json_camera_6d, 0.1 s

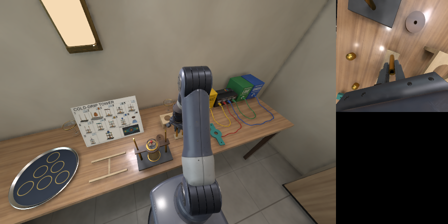R 68 138 867, 0 69 72, -83 -40 39, 17. Base. Camera 803, 0 -69 -72
{"arm": {"position": [0.068, 0.138, 0.867], "rotation": [-0.557, 0.601, -0.574, -0.830, -0.400, 0.387], "gripper": 0.017}, "base": [0.000, 0.000, 0.000]}

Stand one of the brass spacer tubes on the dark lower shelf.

{"arm": {"position": [0.068, 0.133, 0.863], "rotation": [-0.557, 0.600, -0.574, -0.831, -0.400, 0.387], "gripper": 0.007}, "base": [0.000, 0.000, 0.000]}
